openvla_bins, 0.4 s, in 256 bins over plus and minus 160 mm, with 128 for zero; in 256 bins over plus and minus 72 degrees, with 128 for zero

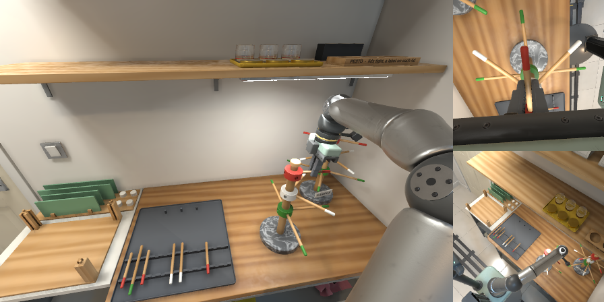R 297 71 633, -8 86 50, 6 50 -86, 9. Base. Head -9 30. Camera 724, 0 -86 -51

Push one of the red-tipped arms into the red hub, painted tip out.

133 127 129 128 126 128 0 128 128 128 128 128
